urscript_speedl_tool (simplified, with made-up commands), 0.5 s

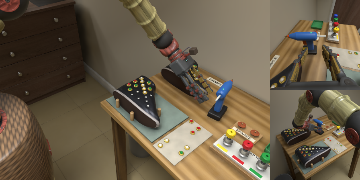R 281 589 711, 62 63 -46, -59 -2 -81, 57. Camera 694, 0 63 78, 100 0 0

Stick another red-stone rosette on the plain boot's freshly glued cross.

speedl(in_tool([-0.021, 0.162, 0.046, 0.10, -1.03, -0.19]), a=5)
rq_move(209)
